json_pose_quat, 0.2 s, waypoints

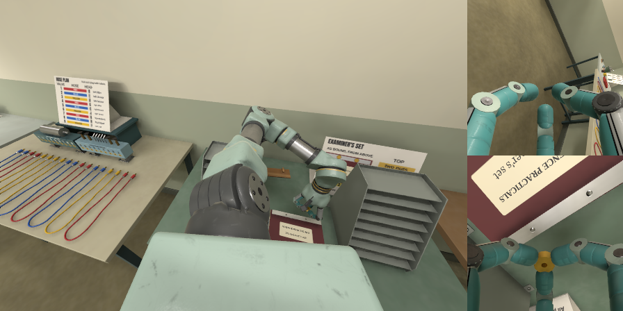R -252 -434 131, -1 0 -100, 26 -96 0, 15, tips 0 -16 131, 13 7 131, -13 7 132. L 461 287 162, 94 0 -34, 34 0 94, 17, tips 0 17 147, 14 -9 147, -15 -8 147. Base. Head -86 42. Camera 27 -84 726, 5 -74 -67, -100 -7 0
{"right": {"position": [-0.252, -0.434, 0.131], "rotation": [0.001, 0.991, 0.133, -0.003], "gripper": 0.015, "thumb": [0.000, -0.016, 0.131], "index": [0.013, 0.007, 0.131], "middle": [-0.013, 0.007, 0.132]}, "left": {"position": [0.461, 0.287, 0.162], "rotation": [0.407, 0.578, 0.579, 0.407], "gripper": 0.017, "thumb": [0.000, 0.017, 0.147], "index": [0.014, -0.009, 0.147], "middle": [-0.015, -0.008, 0.147]}, "base": [0.000, 0.000, 0.000], "head": [-1.499, 0.731]}

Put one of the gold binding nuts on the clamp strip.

{"right": {"position": [-0.253, -0.413, 0.123], "rotation": [-0.003, 0.933, 0.361, -0.002], "gripper": 0.001, "thumb": [0.000, -0.013, 0.129], "index": [0.008, 0.004, 0.128], "middle": [-0.007, 0.004, 0.128]}, "left": {"position": [0.462, 0.286, 0.162], "rotation": [0.407, 0.578, 0.578, 0.408], "thumb": [0.000, 0.017, 0.146], "index": [0.013, -0.009, 0.146]}, "head": [-1.495, 0.732]}
